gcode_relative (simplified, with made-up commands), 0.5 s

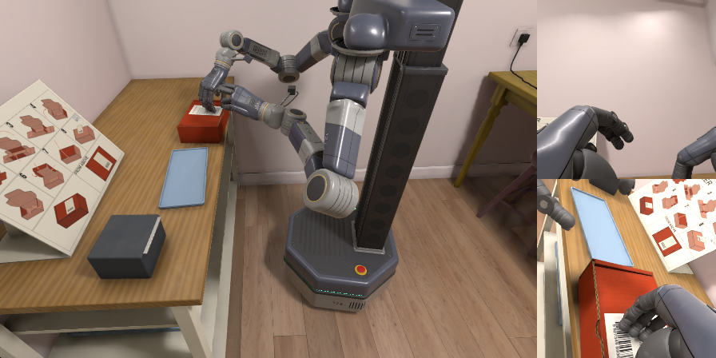R 525 -43 839, 2 2 -100, 49 87 2, 33, tips 15 23 124, 21 70 125, 4 70 125, -13 71 121, -27 73 109. L 446 74 925, 77 -53 -34, -55 -31 -77, 55, tips 15 -12 124, 24 -82 125, 7 -82 126, -10 -41 66, -21 -39 59. Base. Camera 177 931 1310, 13 -77 -63, -99 -15 -2

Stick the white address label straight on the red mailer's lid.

T1 G91 G1 X19.3 Y2.0 Z0.3 A0.0 B0.0 C0.0 S32.4
T2 G91 G1 X0.1 Y0.0 Z0.0 A0.0 B0.0 C0.0 S55.0
